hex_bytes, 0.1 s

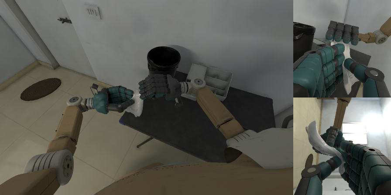R -9 501 402, -99 0 -11, 0 -100 1, 0, tips 0 -14 179, 43 6 185, 14 6 185, -14 6 185, -43 6 185. L -90 548 381, 99 -1 11, 11 -23 -97, 0, tips 0 18 180, 43 -4 184, 14 -4 184, -14 -4 184, -43 -4 184. Camera 1488, 0 81 59, 100 0 0

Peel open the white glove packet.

800800800800800800FF080080080080080080080080080080080080080080080080080A7E4800800800FFF800800800800800800800800800800800800800800800
